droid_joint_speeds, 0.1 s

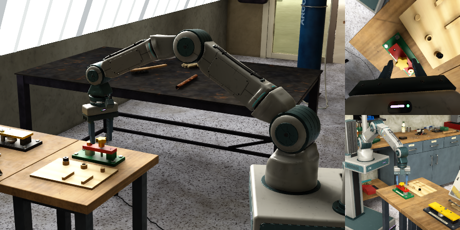R joints 28 54 8 62 -8 64 32, 664 -266 78, 0 0 -100, 78 63 0, 52. Torso joints 539. Camera 248 1517 734, 9 -95 -30, -99 -10 1

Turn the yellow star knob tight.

[0.18, 0.07, 0.39, -0.06, -0.38, 0.09, -1.89, 0.53, 0.000]
